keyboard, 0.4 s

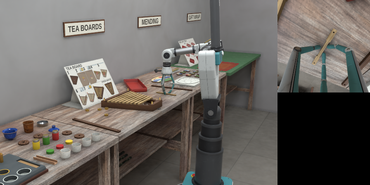R 213 674 2492, 0 100 0, 50 0 86, 27, tips 0 -19 200, 18 10 200, -17 10 200. Base. Camera 687, 0 26 97, 100 -1 0

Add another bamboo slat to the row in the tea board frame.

> x9 thumb 0 11 -1
